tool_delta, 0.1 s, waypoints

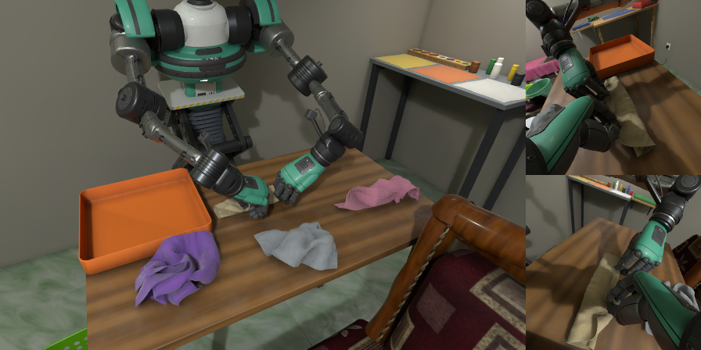R -38 510 613, -16 94 30, 92 4 38, 0, tips 16 45 122, 21 58 125, 4 55 124, -12 52 121, -28 54 109. L 63 509 670, -16 94 31, 85 -3 53, 0, tips 16 -45 121, 21 -58 124, 4 -58 124, -13 -55 122, -28 -57 110. Base. Camera 541, 0 56 83, 100 -1 0

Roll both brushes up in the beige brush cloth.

R497500502500500500500t500505498i499494498m500499499r500500500l500500500 L497500503500500500501t501497499i500503499m500500500r500499500l500500500 B500500500
